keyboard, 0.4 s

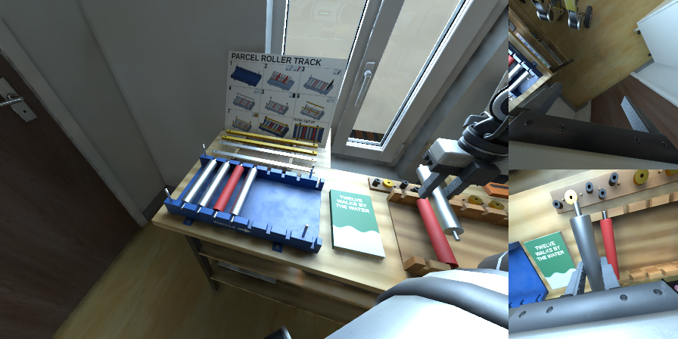R 390 320 259, 0 100 0, 96 0 -30, 27. L -428 106 84, 0 100 0, -92 0 -39, 110. Base. Head -23 44. Camera 447, 0 69 72, 100 0 0

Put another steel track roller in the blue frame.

R> a89 w33 x27
